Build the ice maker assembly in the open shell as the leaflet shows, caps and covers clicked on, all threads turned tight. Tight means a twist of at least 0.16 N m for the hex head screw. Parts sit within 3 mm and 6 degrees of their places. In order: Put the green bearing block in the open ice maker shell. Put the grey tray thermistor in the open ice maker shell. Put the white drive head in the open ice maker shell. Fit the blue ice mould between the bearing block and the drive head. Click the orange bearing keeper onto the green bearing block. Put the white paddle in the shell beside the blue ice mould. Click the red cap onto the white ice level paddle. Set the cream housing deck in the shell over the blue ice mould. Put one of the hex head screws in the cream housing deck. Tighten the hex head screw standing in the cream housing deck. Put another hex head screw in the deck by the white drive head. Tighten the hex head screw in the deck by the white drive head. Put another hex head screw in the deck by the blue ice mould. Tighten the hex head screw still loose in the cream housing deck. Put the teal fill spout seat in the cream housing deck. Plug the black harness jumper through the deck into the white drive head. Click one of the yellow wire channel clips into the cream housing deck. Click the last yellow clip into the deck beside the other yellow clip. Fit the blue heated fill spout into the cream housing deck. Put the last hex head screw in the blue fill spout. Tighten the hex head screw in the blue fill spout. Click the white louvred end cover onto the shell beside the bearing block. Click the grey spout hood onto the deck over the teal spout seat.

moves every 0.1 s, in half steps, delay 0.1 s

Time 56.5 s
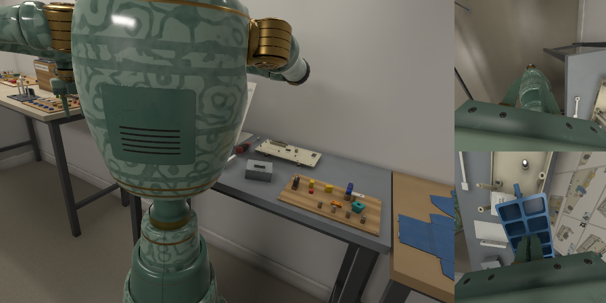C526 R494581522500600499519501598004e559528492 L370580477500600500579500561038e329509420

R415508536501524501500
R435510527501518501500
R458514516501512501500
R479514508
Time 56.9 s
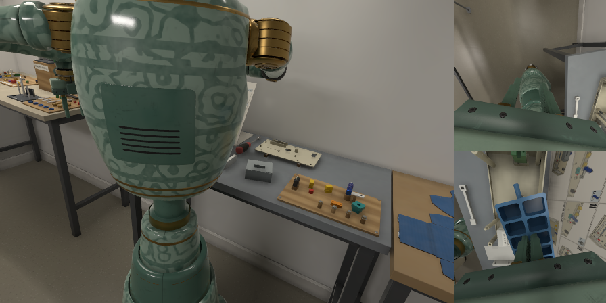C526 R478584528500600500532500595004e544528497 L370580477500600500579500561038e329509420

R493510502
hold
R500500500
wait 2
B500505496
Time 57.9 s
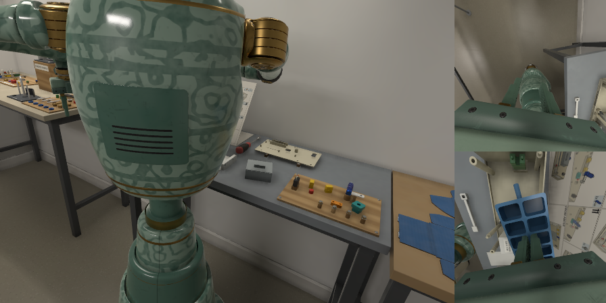C526 R475585528500600500537500593004e539529494 L365580482500600500582500557038e321509427

B502545465
B502547462
B502548462
B502547463
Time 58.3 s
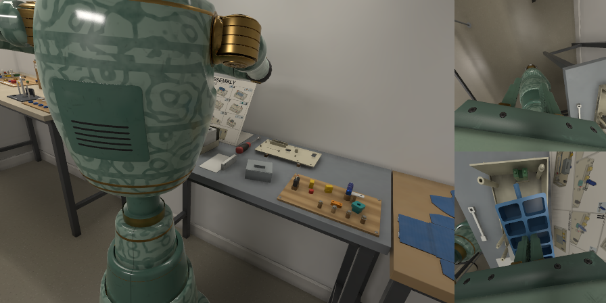C526 R469585528500600500545500589004e527529487 L355580492500600500587500549038e304509443

B502544465
B502539469
B501531475
B501522483
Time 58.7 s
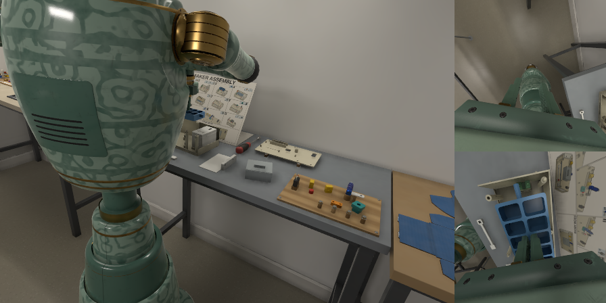C526 R462585528500600500554500584004e517529482 L345580504500600500591500541038e291509459

B500513490
hold
hold
hold
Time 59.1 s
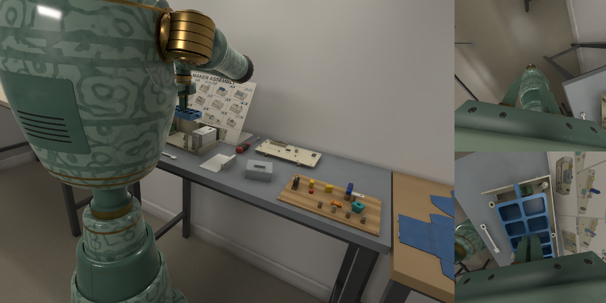C526 R460585528500600500556500583004e515529482 L343580507500600500592500538038e289509462

hold
hold
hold
hold
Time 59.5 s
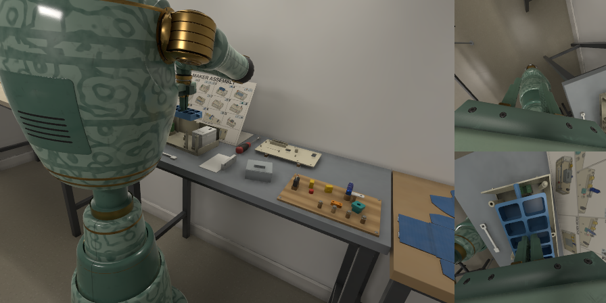C526 R460585528500600500556500583004e515529482 L343580507500600500592500539038e289509462

hold
hold
hold
R499508499
R499518499
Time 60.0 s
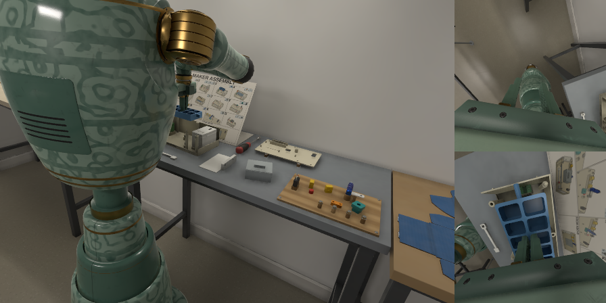C526 R460585528500600500556500583004e515529482 L343580507500600500592500539038e289509462

R499534499
R499544499
R497540497
R499524499501502501500
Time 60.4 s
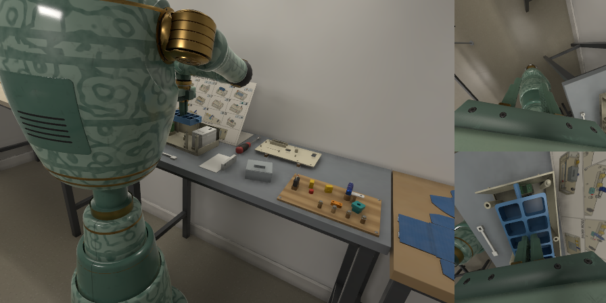C526 R460593528500600499556500583004e514534480 L343580507500600500592500539038e289509462

R500510500
hold
hold
hold
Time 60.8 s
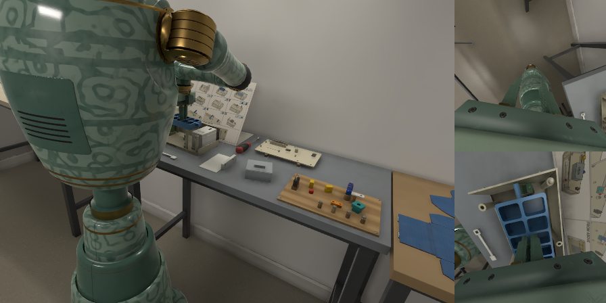C526 R460595528499600500556500583004e514535480 L343580507500600500592500539038e289509462

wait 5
R501506501496500502500
R503516503493498505500
R503524506490498507500
R503528506490500507500
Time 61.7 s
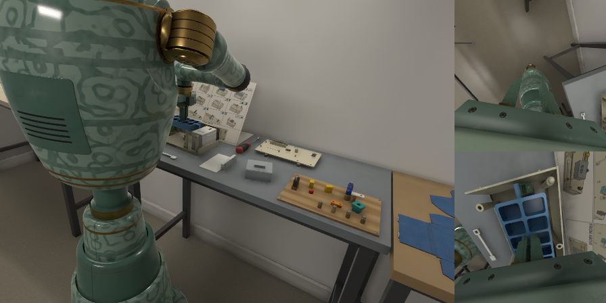C526 R460599529496600495556507583004e512537480 L343580507500600500592500539038e289509462

R503524506492500506500
R503518503493500505500
R501510501
R500508500
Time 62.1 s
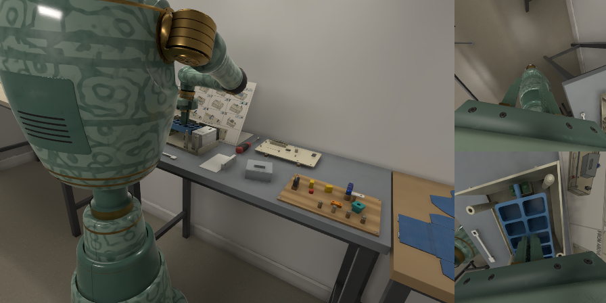C526 R461602530493599490556512582004e510539480 L343580507500600500592500539038e289509462

R500506500
hold
R503500503
R504500504
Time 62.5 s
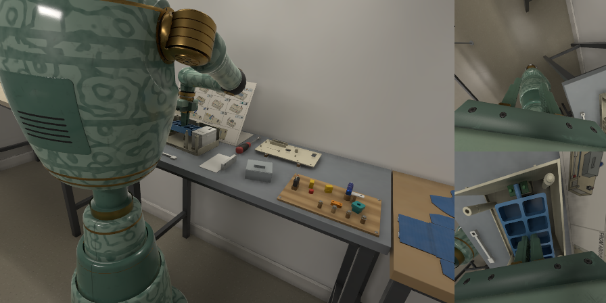C526 R461603530493599490556512582004e510539480 L343580507500600500592500539038e289509462

R504500504
R506500505
R504500504503498497500
R503502503506498497500
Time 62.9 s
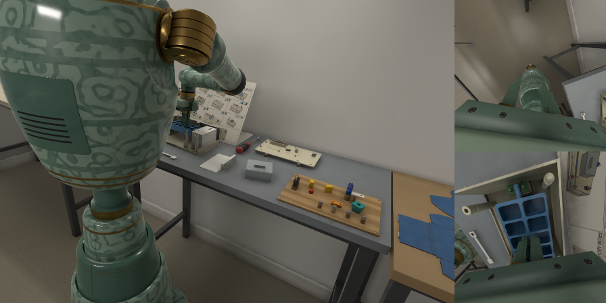C526 R461603531494599491556511582004e509539480 L343580507500600500592500539038e289509462

R500504500508498497500
R500506497510498495500
R498506496511500494500
R497506494508500494500
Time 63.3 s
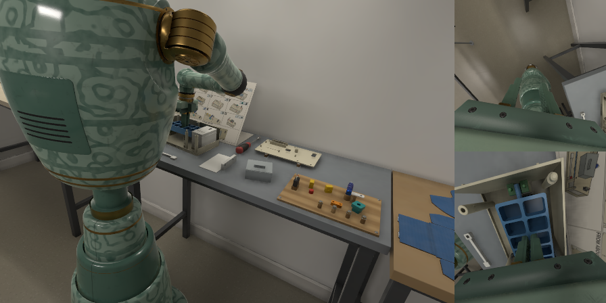C526 R461605531497600497556504583004e511540479 L343580507500600500592500539038e289509462

hold
R497502497501500499500
hold
hold
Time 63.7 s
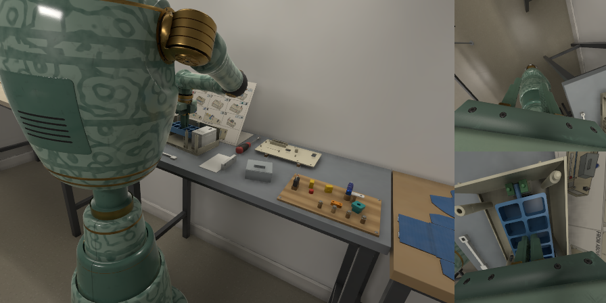C526 R461605530499600500556501583004e511541479 L343580507500600500592500539038e289509462

R498504496
R498510496499500501510
hold
R499502499
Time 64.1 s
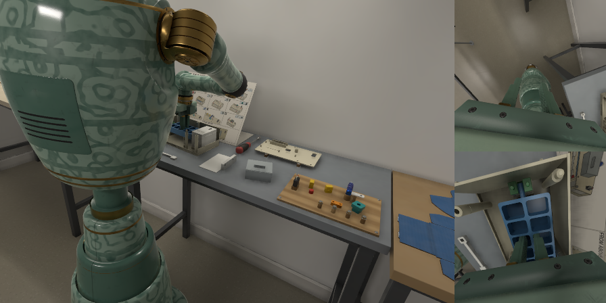C526 R461607530499600499556501583014e510541478 L343580507500600500592500539038e289509462

R500500500
R500498500
R500486500
R503472497
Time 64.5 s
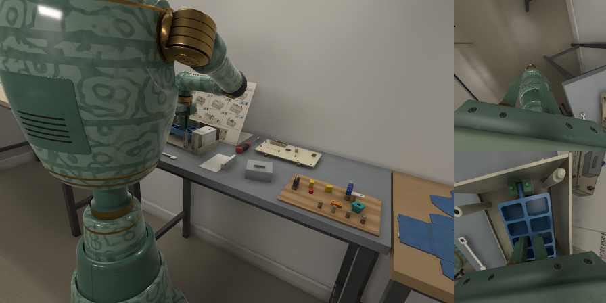C526 R461605530498600499556501583014e511541479 L343580507500600500592500539038e289509462

R518454487500504500500
R536444470500512500500
R562450448500520500500
R584462430499528499500
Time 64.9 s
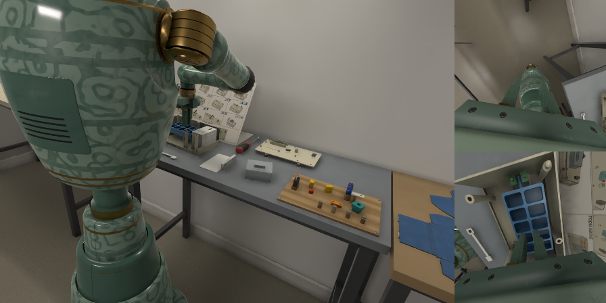C526 R470595522499600500564501577014e521536475 L343580507500600500592500539038e289509462

R596474420499532499500
R597482416499532499530
R600488413497532500500
R600490413497532500500
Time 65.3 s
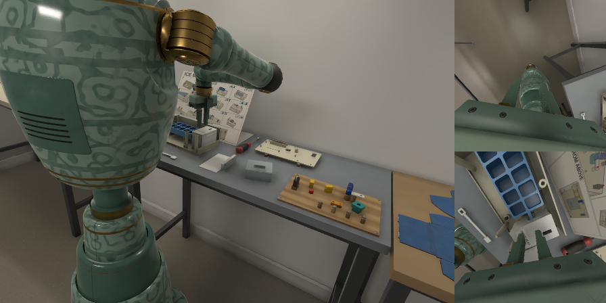C526 R488592508499600500578500563044e541530459 L343580507500600500592500539038e289509462

R599492414497534500500
R599496414499534499500
R601498414499534499500
R601500414497532500500
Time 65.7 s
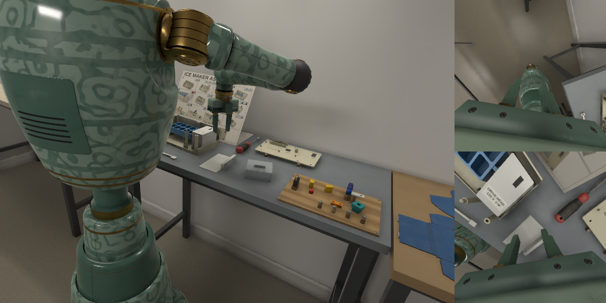C526 R508590490500600500591500542044e555524436 L343580507500600500592500539038e289509462

R599500414497532500500
R599502414499532499500
R600504415500532500500
R599504414500532500500
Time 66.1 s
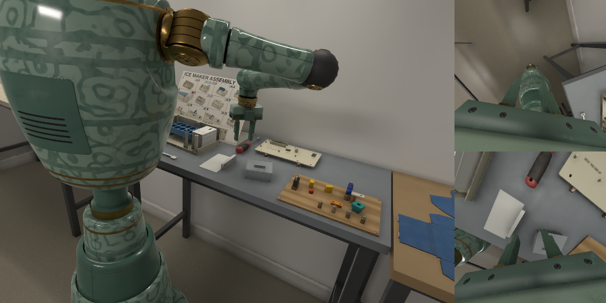C526 R529591472499600500598501520044e560515411 L343580507500600500592500539038e289509462

R597506416499532499500
R597508416499532499500
R599510417499532499500
R599512417500532500500
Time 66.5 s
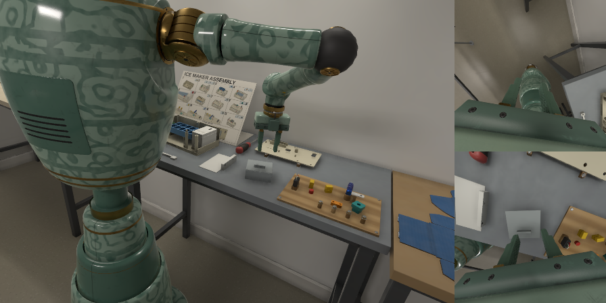C526 R549593455500600500600500497044e557503392 L343580507500600500592500539038e289509462

R597514416500532500500
R597516416499532499500e481474458
R596518417499532499500e485484467
R592520421500530500500e491494481
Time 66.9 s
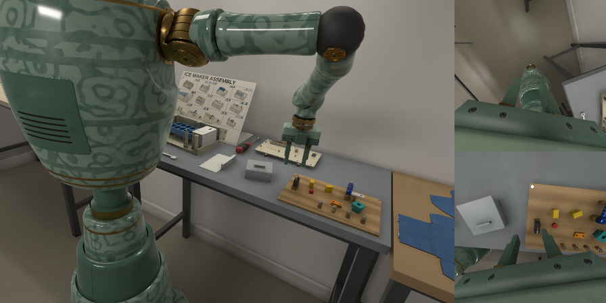C526 R572596436499600500596501471044e553497383 L343580507500600500592500539038e289509462

R585524426499528499500e495498490
R577526435500526497500
R566526444500522497500
R556528451499518499500
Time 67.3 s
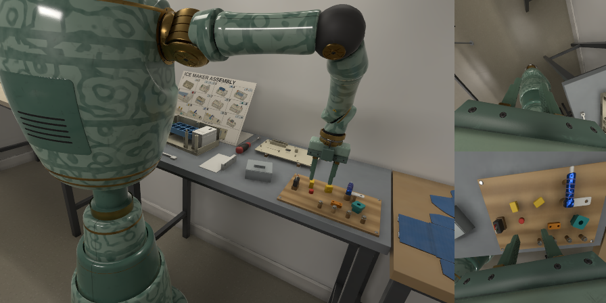C526 R586601424500600500590500456044e553497382 L343580507500600500592500539038e289509462

R545534460499514499500
R536536470500512500500
R522530482
R511522491
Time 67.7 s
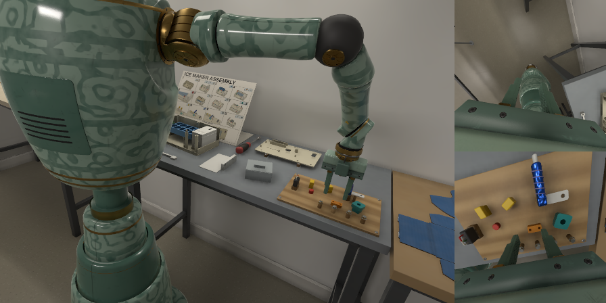C526 R594608417499600500586501449044e555502386 L343580507500600500592500539038e289509462

R503512497500502497500
hold
hold
hold
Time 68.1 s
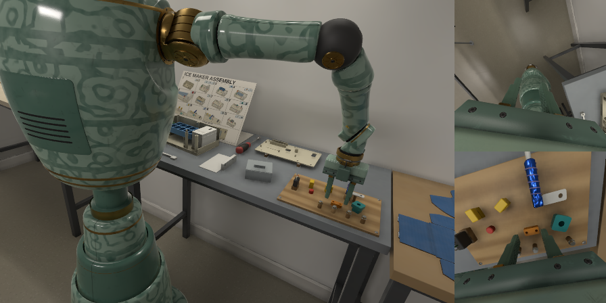C526 R594610417501600500586499448044e555502387 L343580507500600500592500539038e289509462

hold
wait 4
R504510498501500501500
R507520498
R506524500
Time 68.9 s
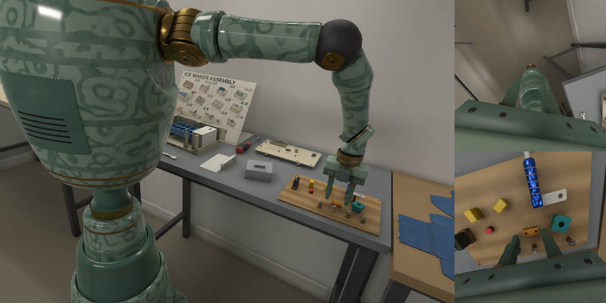C526 R595612417500600501585500448044e556504388 L343580507500600500592500539038e289509462

R501520499
R500510500
hold
hold
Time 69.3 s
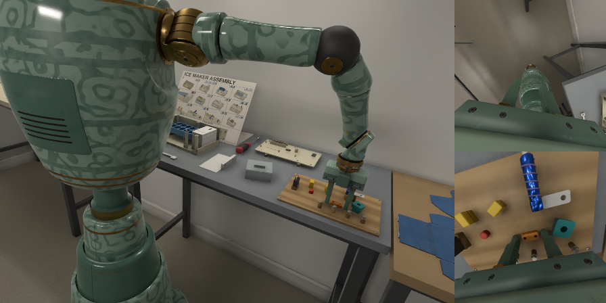C526 R595615417500600501585500448044e556505390 L343580507500600500592500539038e289509462

R501500499500500500460
R501500499500500500460
R500500500500500500469
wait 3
R500486500
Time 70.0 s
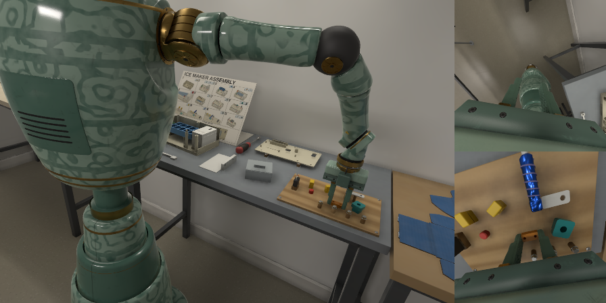C526 R595615417500600501585500448031e556505390 L343580507500600500592500539038e289509462

R497470500500498500500
R490446507500496500500
R475430521500494500500
R445434545500486500500
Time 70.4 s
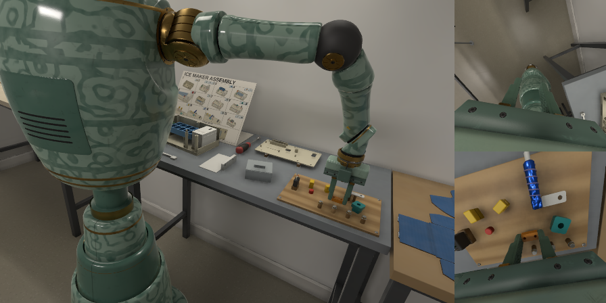C526 R593605419500600501587500450031e554499384 L343580507500600500592500539038e289509462

R419450567501476501500e488478478
R403466582500472503500e495494490
R399474586500472503500
R396480586500470500500
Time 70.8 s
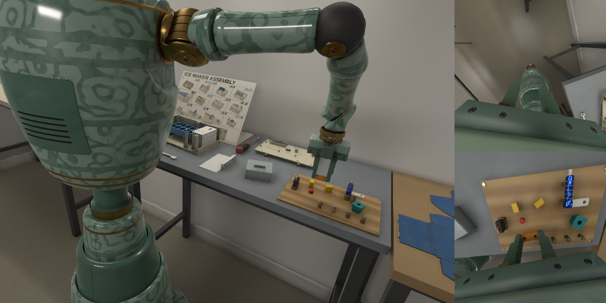C526 R574596434500600500594500467031e553496382 L343580507500600500592500539038e289509462

R396484586500470500500
R396484586501470501500
R397486585501470501500
R399488583501470501500
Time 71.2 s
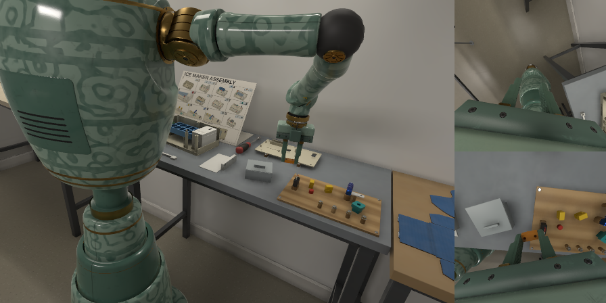C526 R553593452500600501599500488031e556501390 L343580507500600500592500539038e289509462

R397490585499470501500
R396492586500472500500
R396492586500472500500
R397492585501470501500
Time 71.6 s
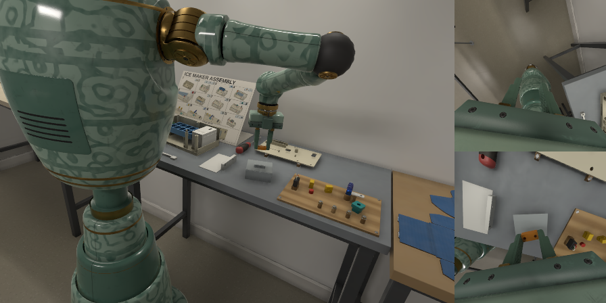C526 R531591469500600500600500509031e560513407 L343580507500600500592500539038e289509462

R399492583501470501500e492556615
R397494585500470500500
R397496585500470500500
R397496585500470500500
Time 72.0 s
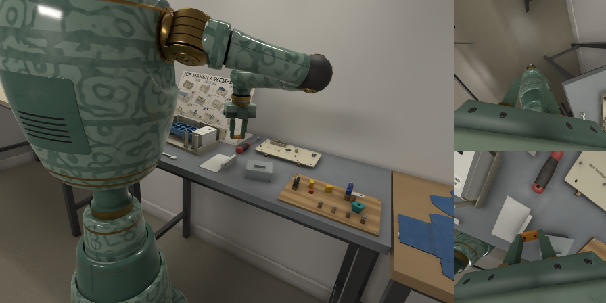C526 R510590487500600500595500531031e556525432 L343580507500600500592500539038e289509462

R396496583501470501500
R396496583501470501500
R396498583501470501500
R397500585501470499500
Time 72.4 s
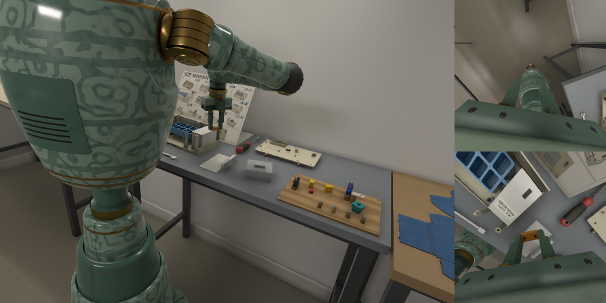C526 R489590505500600500586500550031e543530457 L343580507500600500592500539038e289509462

R397502585501470499500
R397502585501472501500
R400502582501472501500
R408504576501474501500
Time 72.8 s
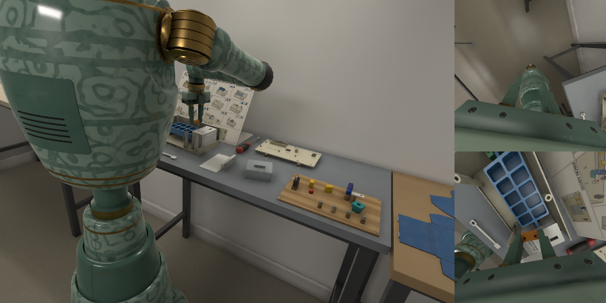C526 R467590522500600499574501567031e522532476 L343580507500600500592500539038e289509462

R416506570503476500500
R425508561504478501500
R434508554501480501500
R447512546501484501500
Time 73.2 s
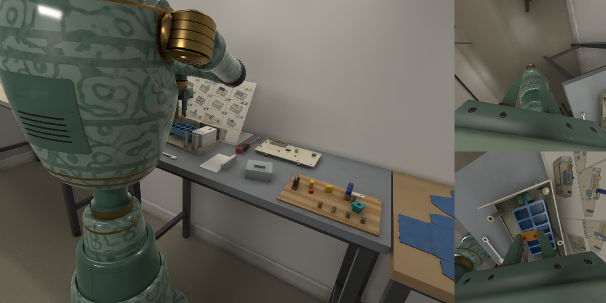C526 R453591534500600499563500577031e502533485 L343580507500600500592500539038e289509462

R455514540501486501500
R469516528501490501500
R484514515
R496510507
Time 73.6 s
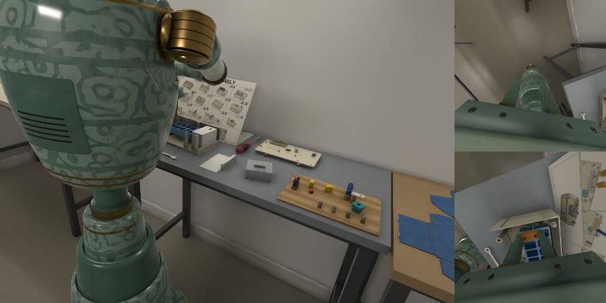C526 R444594541500600499556501583031e491534487 L343580507500600500592500539038e289509462

hold
hold
R501500499
hold
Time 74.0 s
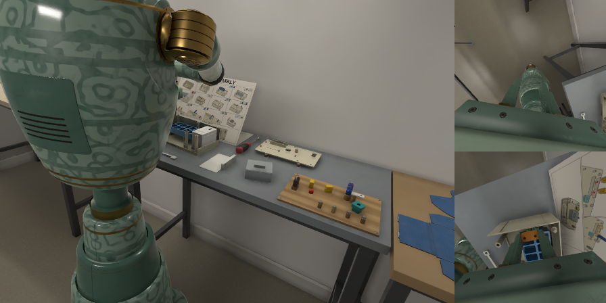C526 R443595542500600500556500583031e490534487 L343580507500600500592500539038e289509462

hold
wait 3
R501508501504500504500
R503518506506500508500
R503522506506502511500
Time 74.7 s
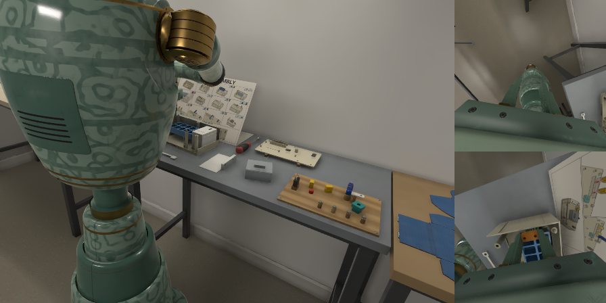C526 R444597542497600502556500583031e492535486 L343580507500600500592500539038e289509462

R500520506505502510500
R500514503505502507500
R500512500
hold
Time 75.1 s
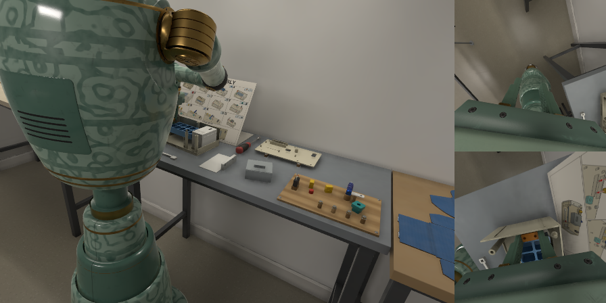C526 R444600543492600505557501582031e494538485 L343580507500600500592500539038e289509462

R501502499
R503500497
R504500496
R506500497
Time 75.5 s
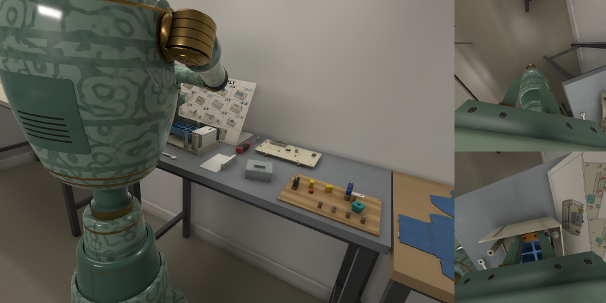C526 R444601543492600505557501582031e494538485 L343580507500600500592500539038e289509462

R506500497
R503500497499500499500
R501502499497500494500
R500502500495500493500
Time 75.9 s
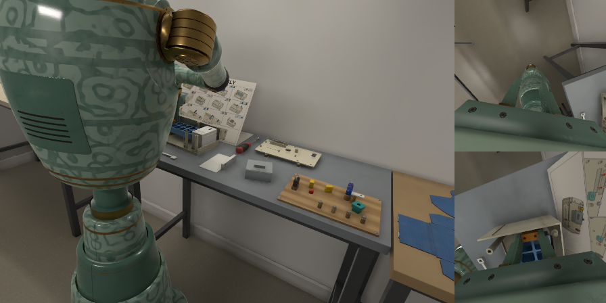C526 R445601542494600504557501582031e494538485 L343580507500600500592500539038e289509462

R499500501494500492500
R496500502494500492500
R496500502497500492500
hold
